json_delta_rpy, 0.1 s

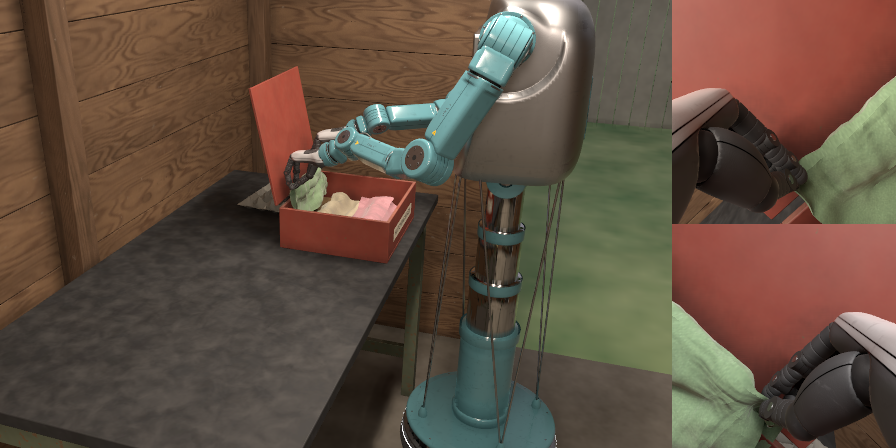R 560 -110 970, 37 3 -93, 93 8 37, 0, tips 17 37 123, 21 50 126, 5 44 121. L 561 93 970, 37 -3 -93, -92 9 -37, 0, tips 12 -44 122, 21 -43 123, 4 -48 126. Base. Camera -65 1771 1618, 27 -88 -39, -96 -29 1

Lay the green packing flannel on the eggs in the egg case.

{"right": {"position": {"x": -2.1, "y": 0.0, "z": -0.9}, "rotation": {"roll": 0.3, "pitch": -0.4, "yaw": 0.0}}, "left": {"position": {"x": -2.2, "y": -0.1, "z": -1.0}}}
